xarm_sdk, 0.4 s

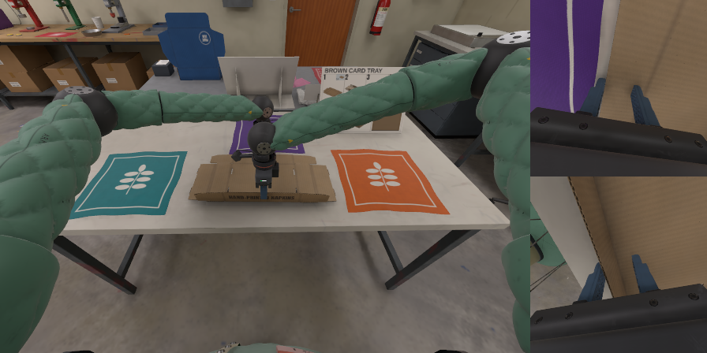R 599 3 59, 0 0 -100, 100 -2 0, 40. L 838 10 15, -8 0 -100, -100 2 8, 40. Base. Head 0 45. Camera 147 0 585, 70 0 -71, 0 -100 0
right.set_servo_cartesian([598.7, 2.7, 59.5, 179.8, 0.0, 88.7])
right.set_gripper_position(312)
left.set_servo_cartesian([838.0, 10.5, 14.7, 175.3, -0.2, -91.3])
left.set_gripper_position(310)
base.move(0.0, 0.0, 0.0)
head.move(-0.1, 44.9)

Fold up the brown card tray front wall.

right.set_servo_cartesian([611.5, 2.5, 63.3, 177.9, -0.1, 88.7])
right.set_gripper_position(309)
left.set_servo_cartesian([836.1, 10.2, 15.1, 175.2, -0.3, -91.3])
left.set_gripper_position(308)
base.move(0.1, -0.1, 0.0)
head.move(-0.1, 44.8)
